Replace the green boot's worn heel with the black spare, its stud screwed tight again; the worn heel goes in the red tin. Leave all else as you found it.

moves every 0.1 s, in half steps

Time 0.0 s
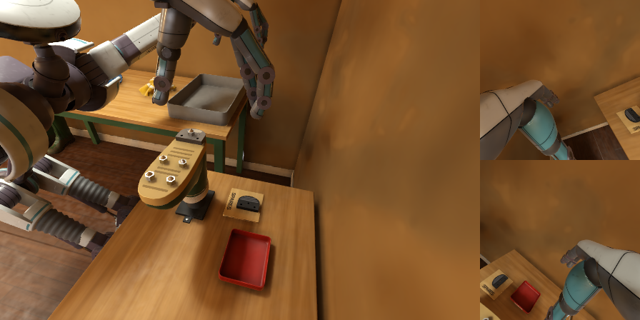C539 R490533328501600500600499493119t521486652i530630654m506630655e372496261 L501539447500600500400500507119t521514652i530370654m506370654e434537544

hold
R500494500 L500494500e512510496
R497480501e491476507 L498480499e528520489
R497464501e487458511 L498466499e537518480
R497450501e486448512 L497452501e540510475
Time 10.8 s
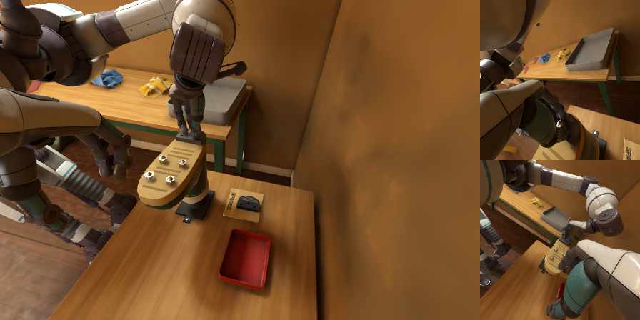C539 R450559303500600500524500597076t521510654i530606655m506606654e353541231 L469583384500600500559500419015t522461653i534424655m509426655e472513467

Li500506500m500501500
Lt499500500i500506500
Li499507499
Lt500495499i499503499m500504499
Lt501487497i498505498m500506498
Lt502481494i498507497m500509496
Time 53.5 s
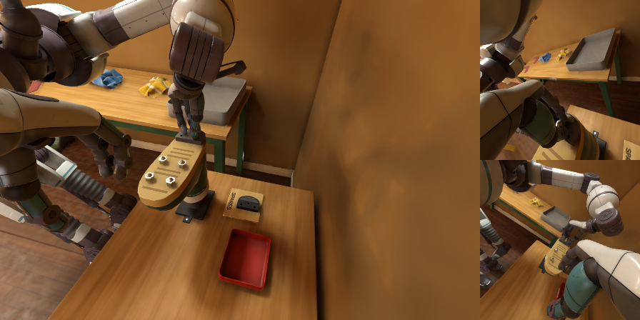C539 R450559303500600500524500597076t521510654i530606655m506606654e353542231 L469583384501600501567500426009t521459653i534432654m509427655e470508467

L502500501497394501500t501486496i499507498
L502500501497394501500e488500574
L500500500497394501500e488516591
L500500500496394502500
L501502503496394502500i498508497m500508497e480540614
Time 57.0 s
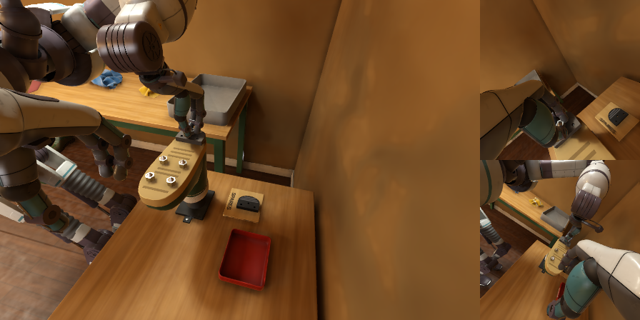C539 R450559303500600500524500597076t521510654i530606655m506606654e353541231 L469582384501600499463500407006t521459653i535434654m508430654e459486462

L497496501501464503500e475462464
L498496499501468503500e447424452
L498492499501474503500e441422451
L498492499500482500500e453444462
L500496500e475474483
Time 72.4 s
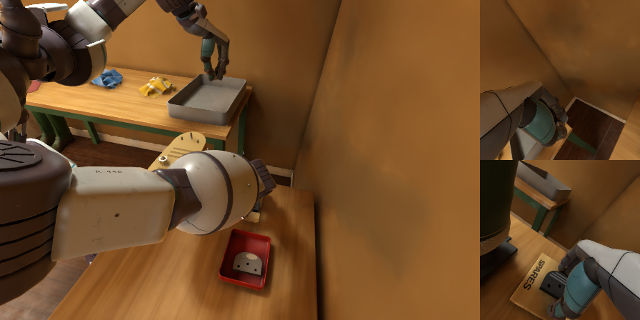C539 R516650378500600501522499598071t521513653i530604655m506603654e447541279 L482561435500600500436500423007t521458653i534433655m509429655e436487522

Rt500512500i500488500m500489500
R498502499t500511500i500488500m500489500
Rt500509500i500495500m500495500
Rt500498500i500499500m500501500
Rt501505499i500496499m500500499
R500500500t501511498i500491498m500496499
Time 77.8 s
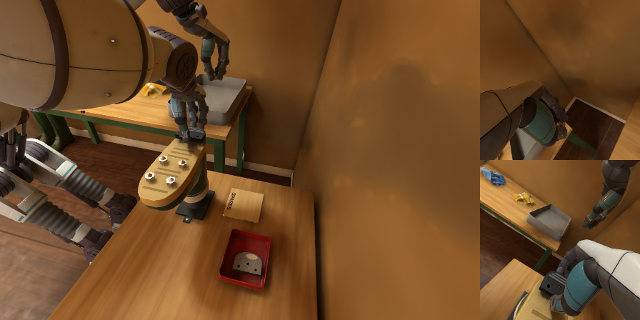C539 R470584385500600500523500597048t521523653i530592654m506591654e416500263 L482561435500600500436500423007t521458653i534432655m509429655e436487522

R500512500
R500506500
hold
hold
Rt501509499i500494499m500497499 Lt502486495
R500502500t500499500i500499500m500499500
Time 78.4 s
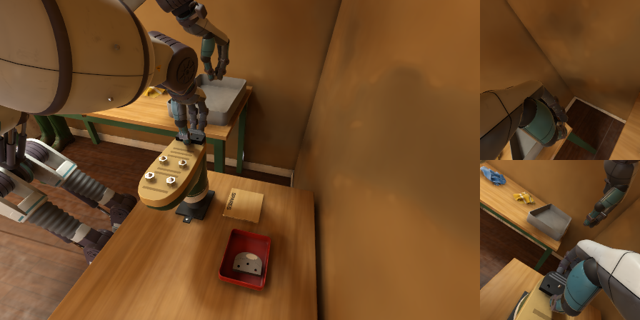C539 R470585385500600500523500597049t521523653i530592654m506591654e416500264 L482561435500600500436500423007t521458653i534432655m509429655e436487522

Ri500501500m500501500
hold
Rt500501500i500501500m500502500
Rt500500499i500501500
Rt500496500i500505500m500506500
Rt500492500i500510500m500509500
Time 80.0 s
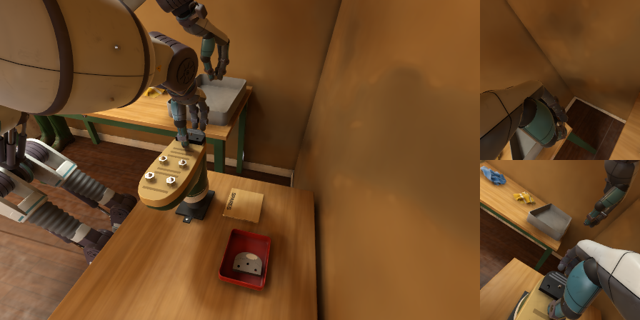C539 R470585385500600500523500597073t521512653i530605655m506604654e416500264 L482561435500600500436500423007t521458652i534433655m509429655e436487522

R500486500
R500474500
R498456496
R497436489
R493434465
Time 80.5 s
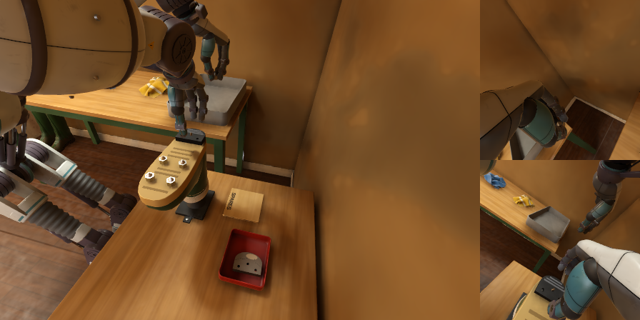C539 R470574384500600500523500597073t521512653i530605655m506604654e413498262 L482561435500600500436500423007t521458652i534433655m509429655e436487522

R485448432
R477466407 L498500492500498500500
R473478393 L493502480500494500500
R474484391 L489506461500488500500
R476486392 L481510438500480500500t503487496i497510496m500508496e534472425
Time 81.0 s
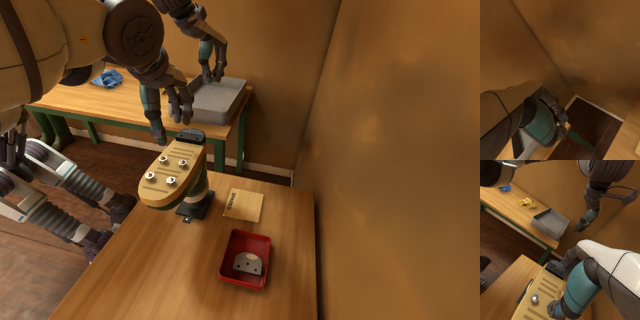C539 R463566359501600501523499597073t521512653i530605655m506604654e392508246 L480562429500600500441500419007t521458652i534433655m509429655e438486518

R476486392 L477512418500474500500
R474486391 L474512407500470500500
R474486391 L471514404502468501500t502486496i498508497
R474486391 L470516403502468501500e536478377
R476486392 L470516403500468500500e528482379
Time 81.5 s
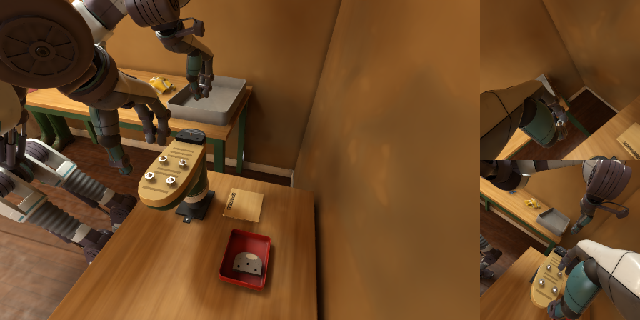C539 R456562330501600501523499597073t521512653i530605655m506604654e370526235 L473566405501600500466501406007t521458653i534433655m509429654e449479488

R475486394 L471514404499468502500i497509496m499507497e523490383
R476486397 L473518409499468502500e516494391
R479486403 L473524416499472502500e480456381
R482490421 L480530439499480502500i498508497e454436393
R486492445 L490526471498490499500e463454433
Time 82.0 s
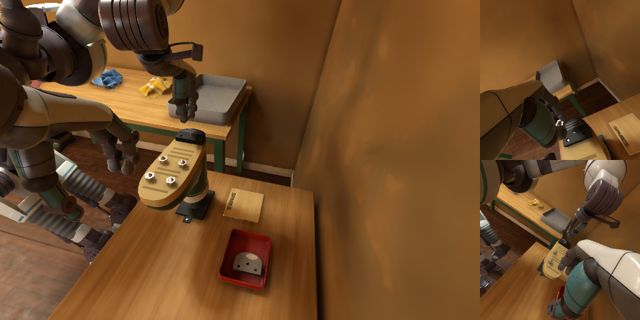C539 R451559307500600501523499597073t521512653i530605655m506604654e356541231 L467572385500600501489501401007t521458653i533433654m508429654e447470457

R493496473 L497520493e487486476
R501496494 Le498498496
L506504506499500502500
hold
L498500499
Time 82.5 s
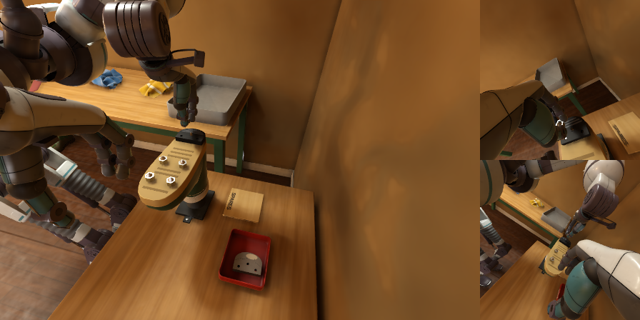C539 R450559304500600500523500597073t521512653i530605655m506604654e355543231 L467574384500600500491500400007t521458653i533432654m508429654e446469454

L497498498
hold
R497500501 L498498499
L497498498
hold
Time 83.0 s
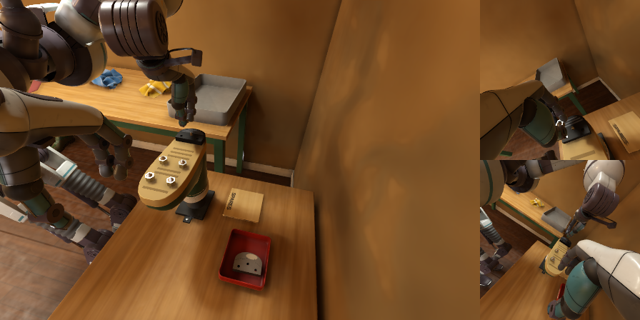C539 R450559304500600500523500597073t521512653i530605655m506604654e355543231 L466574384500600500491500400007t521458653i533432654m508429654e446469454

hold
hold
hold
R500500500 L504506500
L510510499
L515518498e505506491
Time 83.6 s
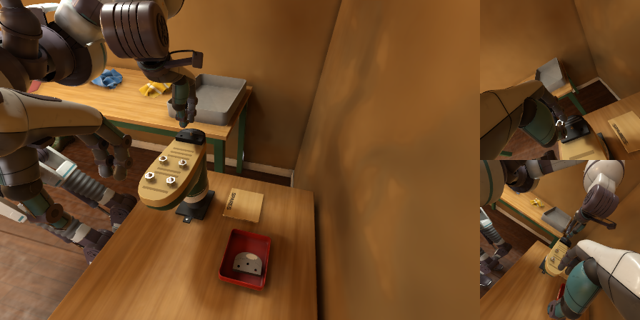C539 R450559303500600500523500597073t521512653i530605655m506604654e355543231 L466575384500600500491500400007t521458653i533432654m508429654e446469454

L517522499
L512524500
L507522500
L502518501
L500514500
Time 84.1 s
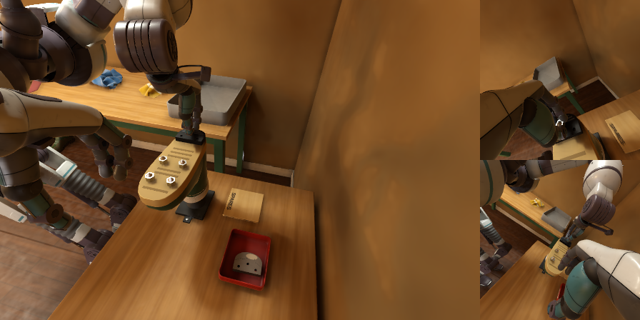C539 R450559303500600500523500597073t521512653i530605655m506604654e355543231 L469581383500600500491500400007t521458653i533432654m508429654e449472452

L500510500e497496493
L500510500e495494492
hold
hold
hold
hold
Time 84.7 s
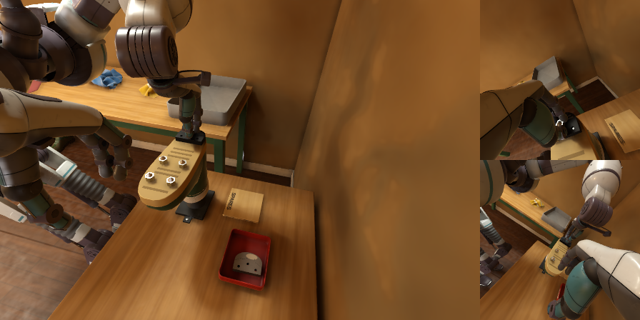C539 R450559303500600500523500597073t521512653i530605655m506604654e355543231 L469583383500600500491500400007t521458653i533432654m508429654e448472451

hold
L502502501
hold
hold
hold
L502500501500544500500e535542547
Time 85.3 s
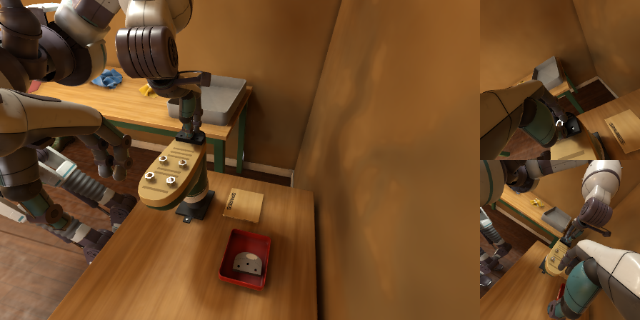C539 R450559303500600500523500597073t521512653i530605655m506604654e355543231 L469583384500600500491500400007t521458653i533433654m508430654e448472451

L502500501500590500500e553566583
L501500503498608499500e548570599
L499500502498610499500
L499500502500610500500
L499500502500610500500e490520613
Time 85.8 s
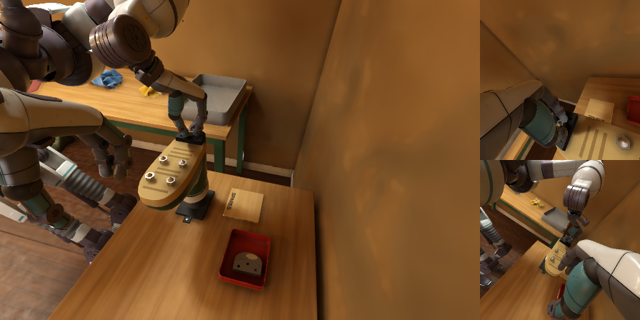C539 R450559303500600500523500597073t521512653i530605655m506604654e355543231 L469583383499600501415500447007t521459653i533433654m508430654e457485474

L501500503498610499500
L501500503498610499500e483544637
L501500503497606501500
L501500503497602501500e476558626
L502500504497592501500
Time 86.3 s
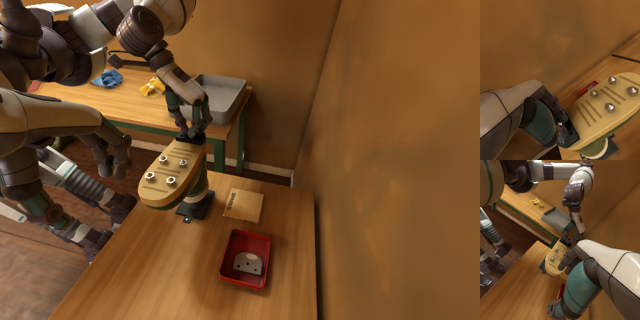C539 R450559303500600500523500597073t521512653i530605655m506604654e355543231 L469583383500600501408499540007t522459653i533433654m508430654e453496505

L501500503497584501500t500485496m500505498
L502500504497578501500e482548566
L503500502497572501500
L503500502499568502500
L503502502499566502500e511564525
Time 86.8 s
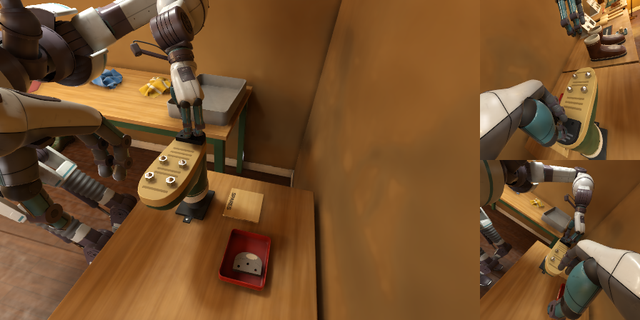C539 R449559303500600500523500597073t521512653i530605655m506604654e355543231 L469583384501600501456499590007t521458653i533432655m508429655e450507520

L504502500499566502500e522582518
L503502502499566502500
L503502502499568502500
L503502499501572503500
L503502499501580503500e540562461
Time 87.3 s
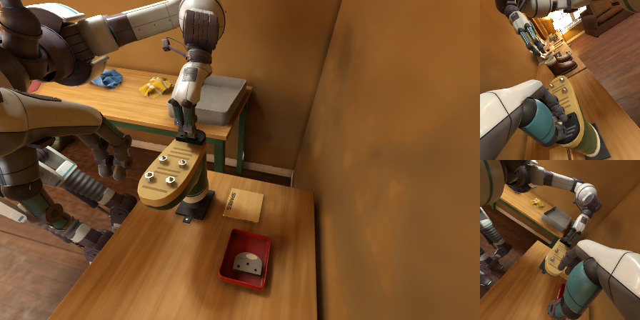C539 R449559303500600500523500597073t521512653i530605655m506604654e355543231 L469583384501600500516500599007t521458653i534432655m508429655e457526520

L503502499501586503500
L503502499502596501500e550548425
L501502498502604501500
L502502497503610502500e551528395
L502502497503610502500e545510390
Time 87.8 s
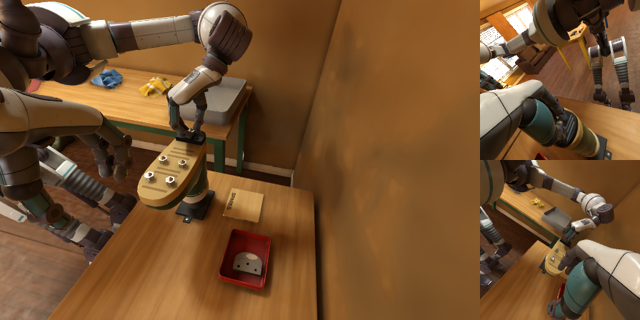C539 R450559304500600500523500597073t521512653i530605655m506604654e355543231 L469583384501600499586500550007t521457653i533432655m508429655e469538502

L500502496504610500500e537490387
L499502497504612500500e530488392
L499500497503612499500e521462396
L499500497504612498500e503408409
L499500497504610498500e485360416
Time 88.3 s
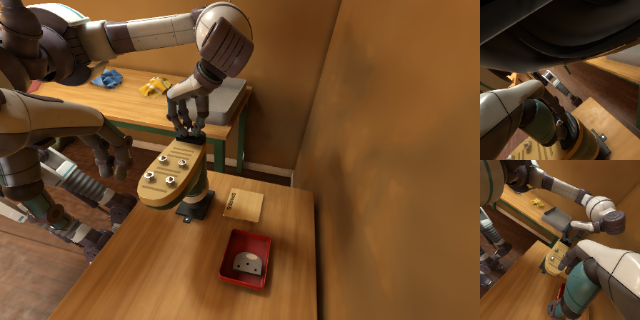C539 R450559303500600500523500597073t521512653i530605655m506604654e355543231 L469583384499600498593500463007t521458653i533432655m508429655e475530476

L498500496504608498500e470348421
L498498499504588498500e473392444
L500496500503560499500
L500496500503542499500e495484485
L500494500501534498500
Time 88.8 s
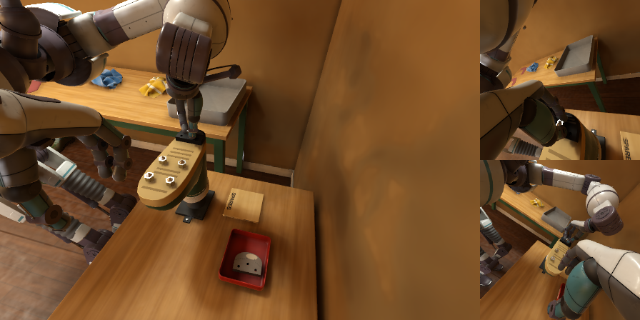C539 R450559303500600500523500597073t521512653i530605655m506604654e355543231 L469583383499600500538500408007t520458653i533432655m508429655e470509464

L500490500501528498500
L500490500500520500500
L499490502500512500500
hold
hold
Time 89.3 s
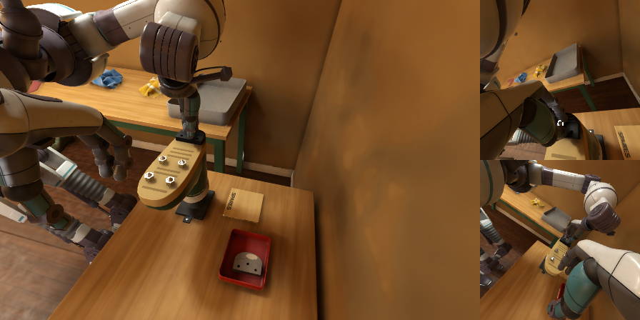C539 R450559303500600500523500597073t521512653i530605655m506604654e355543231 L469582384499600500523500403007t520458653i533432655m508429655e470509464

hold
L499494502t501491497i499506498m500505498
L500498500t500499500i500501500m500501500
L500500500500498500500t500501500i500499500m500499500
L500502500
L500504500500496500500t500501500i499499500m500499500e498494499
L500502500500490500500i500499500m500499500
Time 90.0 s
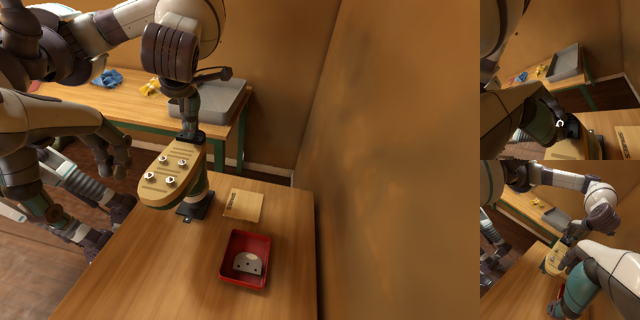C539 R450559303500600500523500597073t521512653i530605655m506604654e355543231 L469582384500600500525500403010t520460653i534431655m508427655e470508464

L500502500500474500500t500504500i500495500m500495500
L500504500500452500500t501507500i500487500m500491499e500502507
L500502500500424500500t501508500i500483499m501487499e498498520
L499500502498402499500t501505500i499484499m501493500e496500537
L501500503497392501500t501501500i500495500m501498500e494502557
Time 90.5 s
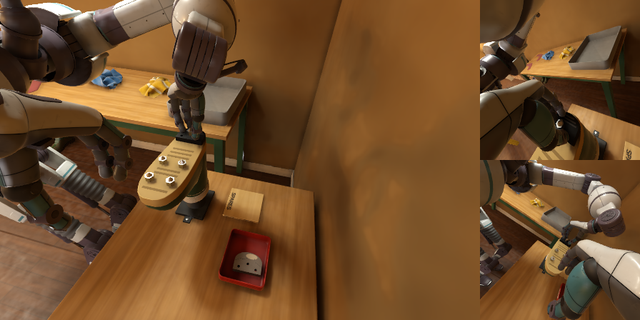C539 R450559303500600500523500597073t521512653i530605655m506604654e355543231 L469583383501600500571500430033t521468653i533414654m509415655e470508468

L501498503497388501500i500502501e490500571
L501500503497388501500
R500500500 L502500501496388502500i500503500e487526604
L502502501496388502500e484540612
L501500503497388501500
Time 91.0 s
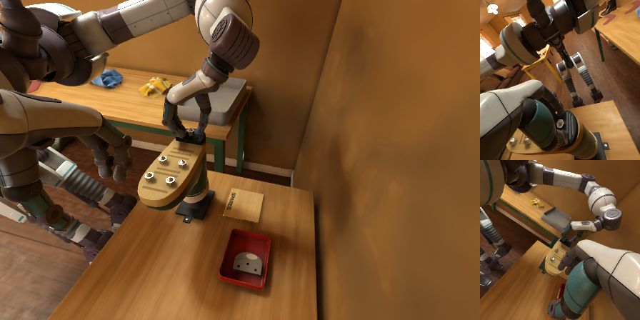C539 R450559303500600500523500597073t521512653i530605655m506604654e355543231 L469583383501600501599499514030t521467653i534417655m509417655e467511490

L499500502496388500500
L497500501494390499500e444470602
L497500501494396499500e436446583
L497500501496400500500e430422558
L497500501496412500500e429406532
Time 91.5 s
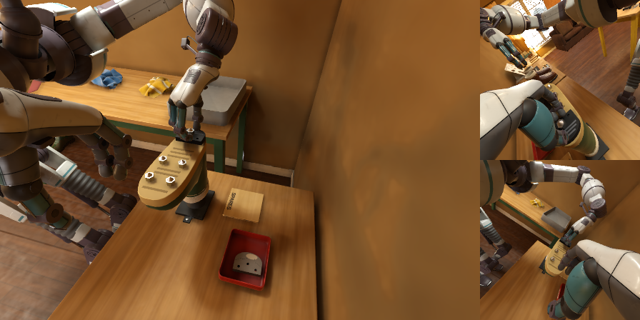C539 R450559304500600500523500597073t521512653i530605655m506604654e355543231 L469583383500600502534498594030t520467653i533417654m509417655e453500511

L499500502497428498500t502500500
L497500501497436498500e440406487
L498500499497440498500e443408475
L497500501497450498500e450420467
L497500501499458497500e468452479
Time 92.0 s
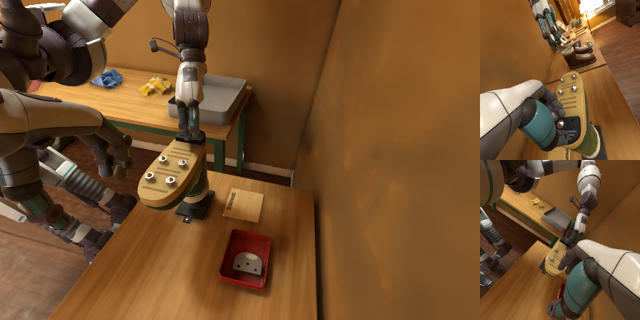C539 R450559303500600500523500597073t521512653i530605655m506604654e355543231 L469583383499600500477500597030t522467653i533417654m509417655e438476507

L499500502501462498500e487482495
L502500501499462497500e496494500
L502500501499462497500e498494496
L500500500501458498500t499500500e503500495
L497500498501450498500e515516498
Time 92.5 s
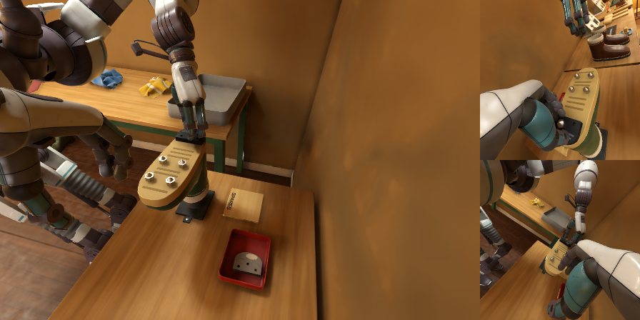C539 R450559304500600500523500597073t521512653i530605655m506604654e355543231 L469583384499600500447499585030t522467653i533417654m509417655e436474506

L499500497499442497500e531532500
L503500499499438497500e541540494
L502500501501428498500e556550477
L500500500501416498500e553530443
L499500497501406498500
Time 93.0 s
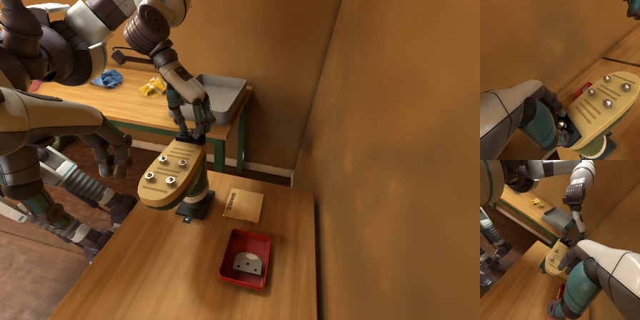C539 R450559304500600500523500597073t521512653i530605655m506604654e355543231 L469583384499600499406499533030t521467653i533417654m509417655e447484501

L499500495501398498500e544496389
L498500496503394499500e548510382
L498502499504392500500
L500502500504390500500e517486378
L498502499504390500500
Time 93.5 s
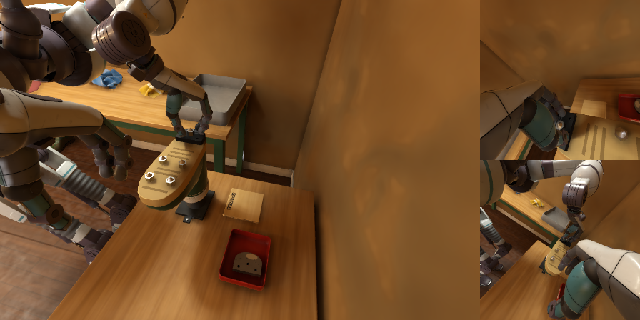C539 R450559303500600500523500597073t521512653i530605655m506604654e355543231 L469583384500600498419499441030t521467653i533417654m509417655e456483473

L498500499504400500500e509496412
L498500499503426502500
L499502502503448502500
L498504503503458502500
L497502501503460502500e470458456
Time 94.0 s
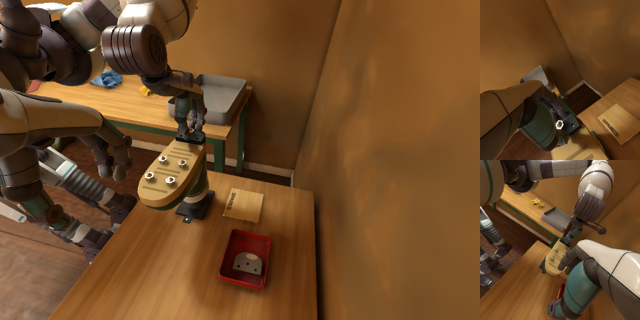C539 R450559303500600500523500597073t521512653i530605655m506604654e355543231 L469583384501600499468500405030t521467653i533417654m509417655e458484460

L498502499501462503500e432414434
L498498496500474500500e441428446
hold
hold
hold
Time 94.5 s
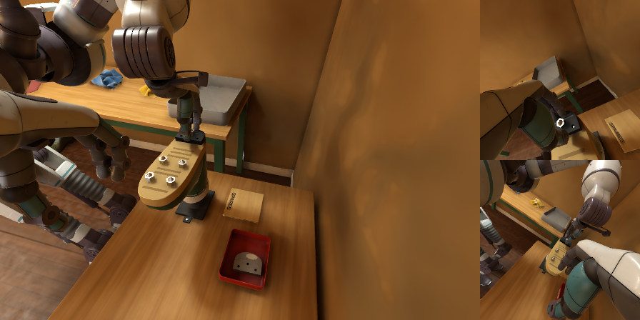C539 R449559303500600500523500597073t521512653i530605655m506604654e355543231 L469583383500600500491500400030t521467653i533417654m509417655e448471450

hold
hold
hold
Lt500497500i500503500m500503500
Lt500495500i500504500m500505500
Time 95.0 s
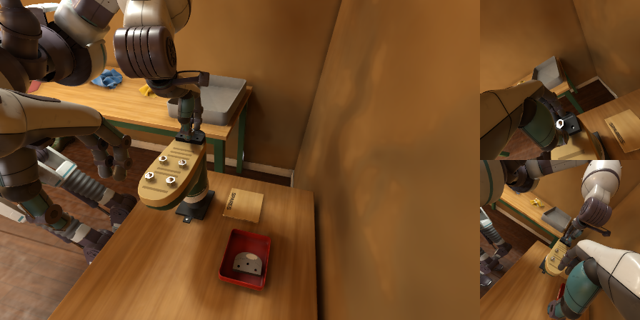C539 R449559303500600500523500597073t521512653i530605655m506604654e355543231 L469583383500600500490500400029t521467653i533418655m509417655e448471450

Lt500495500i500505500m500505500
Lt500495500i500505500m500505500
Lt500495500i500505500m500505500
Li500505500m500505500
Lt500501500i500505500m500505500
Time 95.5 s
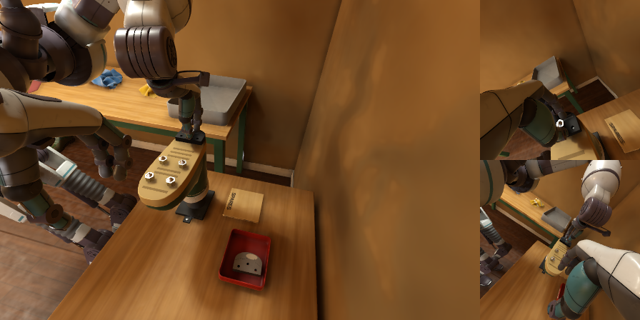C539 R450559303500600500523500597073t521512653i530605655m506604654e355543231 L469583383500600500490500400014t522460654i534425655m509425655e448471450

Li500505500m500501500
Li500505500
Li500505500
Lt500498500i500501500m500501500
Lt500492498i499503498m499504498
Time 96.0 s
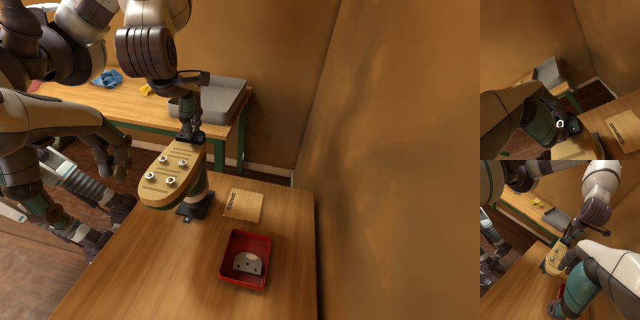C539 R450559303500600500523500597073t521512653i530605655m506604654e355543231 L469583384500600500490500400013t522462654i534430655m509426655e448471450

Lt501487496i499505497m499507497
Lt501486496i499506497
L500500500500508500500i499506498e507506509
L500500500500524500500m500507498e525528529
L500500500500550500500e540548554
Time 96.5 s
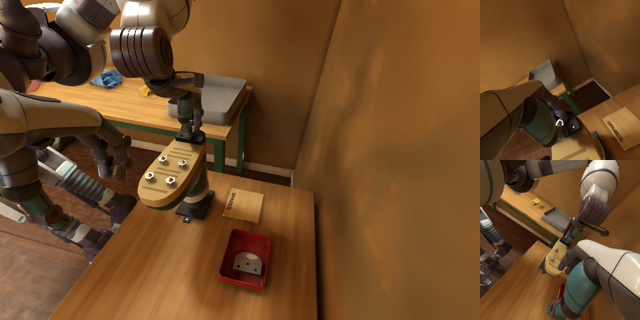C539 R450559303500600500523500597073t521512653i530605655m506604654e355543231 L469583383500600500483500402009t522458653i534430654m509427654e450474453

L501500503500582500500t500488497i498507498m500508497e545562576
L502500501500604500500t500487496e533550590
L502500501500612500500t500486496
L499500502498612499500
L499500502498612499500e491524620
